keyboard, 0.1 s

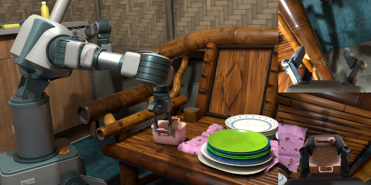R 65 497 1279, 0 100 0, -89 0 45, 52. L -189 296 1643, 0 100 0, -48 0 88, 96. Base. Camera 577, -2 25 97, 100 7 0

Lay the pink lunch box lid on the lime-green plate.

R> r5 x8
